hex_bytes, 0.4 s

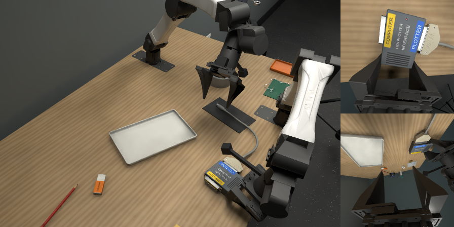R 164 568 697, -34 75 -57, 82 -5 -57, 75. L 214 704 484, -21 96 21, 72 0 69, 70. Camera 724, 3 67 74, 100 -4 0

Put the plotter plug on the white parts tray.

7D48347ED8057E77FA00094E7E859B83C79B74534A
